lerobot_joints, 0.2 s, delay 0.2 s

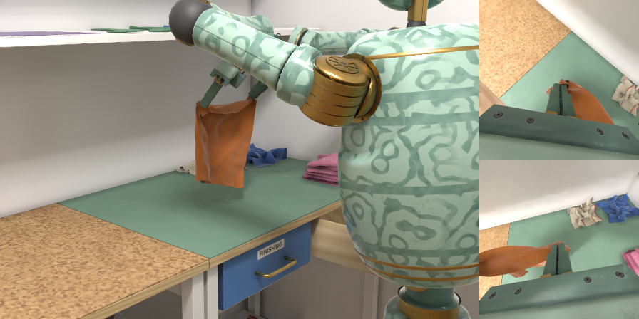R joints 108 23 -91 104 79 -91 104, 593 -26 1106, 74 13 -66, 18 -98 0, 2. L joints 123 24 -106 99 118 -118 152, 559 165 1103, 44 39 -81, 66 -75 0, 2. Torso joints 307. Base. Camera -603 995 1312, 75 -61 -24, -63 -78 0
{"right_j1.pos": 108.0, "right_j2.pos": 22.5, "right_j3.pos": -90.8, "right_j4.pos": 104.1, "right_j5.pos": 79.2, "right_j6.pos": -91.2, "right_j7.pos": 103.8, "right_grip.pos": 2, "left_j1.pos": 123.2, "left_j2.pos": 24.4, "left_j3.pos": -105.9, "left_j4.pos": 99.4, "left_j5.pos": 118.0, "left_j6.pos": -117.6, "left_j7.pos": 151.7, "left_grip.pos": 2, "t1.pos": 306.7, "forward.pos": 0.0, "left.pos": 0.0, "turn_left.pos": 0.0}

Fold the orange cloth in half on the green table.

{"right_j1.pos": 106.1, "right_j2.pos": 18.3, "right_j3.pos": -89.5, "right_j4.pos": 91.7, "right_j5.pos": 80.0, "right_j6.pos": -86.6, "right_j7.pos": 94.0, "right_grip.pos": 0, "left_j1.pos": 116.3, "left_j2.pos": 26.7, "left_j3.pos": -100.0, "left_j4.pos": 94.4, "left_j5.pos": 107.6, "left_j6.pos": -114.3, "left_j7.pos": 137.6, "left_grip.pos": 0, "t1.pos": 307.1, "forward.pos": 0.0, "left.pos": 0.1, "turn_left.pos": 0.0}
